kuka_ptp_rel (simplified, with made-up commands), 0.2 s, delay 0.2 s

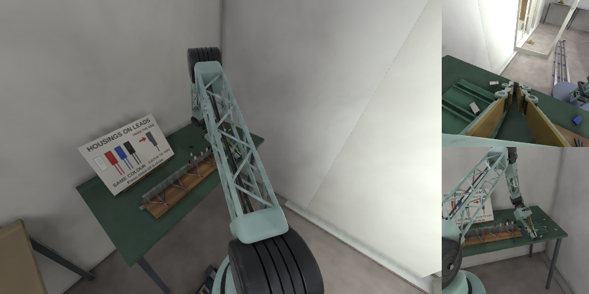R joints 35 66 84 -40 71 155, 510 -581 28, -73 -23 -64, -30 95 0, 10. Torso joints 181. Camera 35 145 820, 49 -58 -65, -76 -64 0

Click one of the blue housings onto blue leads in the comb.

PTP_REL {A1 0.00, A2 -0.23, A3 0.10, A4 0.03, A5 0.10, A6 -0.08}
GRIP(0.1)
